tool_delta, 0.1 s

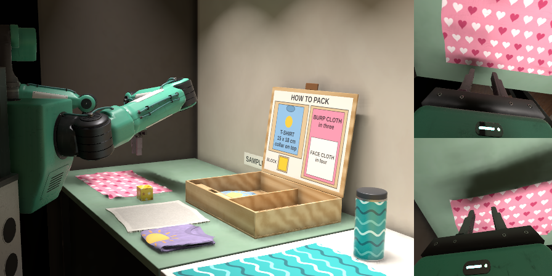R -285 387 2109, 0 100 0, 49 -1 -87, 39. L -457 389 2012, 0 100 -1, 48 -1 -88, 40. Base. Camera 493, 0 15 99, 100 0 0

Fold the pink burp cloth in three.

R498503517500500500500 L499501517 B500500500
